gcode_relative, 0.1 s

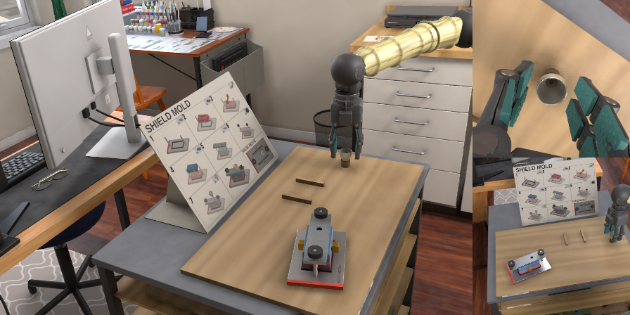R 681 -69 65, 1 0 -100, -94 -35 -1, 52. Camera 176 1083 698, 55 -70 -46, -81 -58 -9

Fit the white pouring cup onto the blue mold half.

G91 G1 X0.1 Y-0.3 Z-0.5 A0.0 B0.0 C0.0 S29.8
